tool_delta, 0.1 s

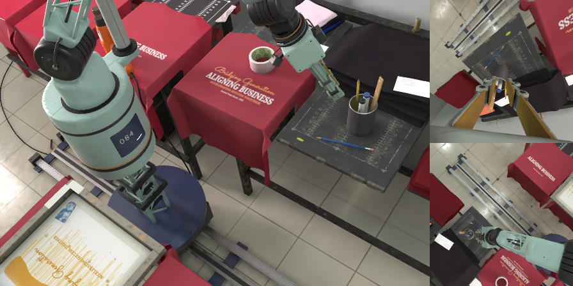R 178 933 872, 45 89 0, -15 7 99, 32. Base. Camera 1127, -13 79 60, 99 17 0

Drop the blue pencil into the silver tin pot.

R509500501507505503500 B500500500
